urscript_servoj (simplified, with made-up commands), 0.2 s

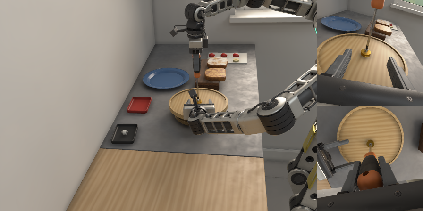R joints 108 -6 -111 48 -61 86 41, 532 37 1081, 0 0 -100, 15 -99 0, 33. L joints 62 47 -89 74 -8 51 -112, 512 108 957, 15 -97 -18, -99 -15 0, 70. Torso joints 461. Base. Camera 299 1350 1686, 25 -83 -50, -97 -25 -7
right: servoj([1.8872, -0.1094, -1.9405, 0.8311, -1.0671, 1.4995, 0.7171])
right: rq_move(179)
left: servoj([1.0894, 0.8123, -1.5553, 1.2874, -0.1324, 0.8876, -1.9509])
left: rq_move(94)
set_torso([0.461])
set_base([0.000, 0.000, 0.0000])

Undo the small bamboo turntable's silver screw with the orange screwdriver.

right: servoj([1.8606, -0.1049, -1.8889, 0.8272, -1.1226, 1.5194, 0.2132])
right: rq_move(202)
left: servoj([1.0896, 0.8116, -1.5553, 1.2861, -0.1323, 0.8884, -1.9506])
set_base([0.000, 0.000, 0.0003])
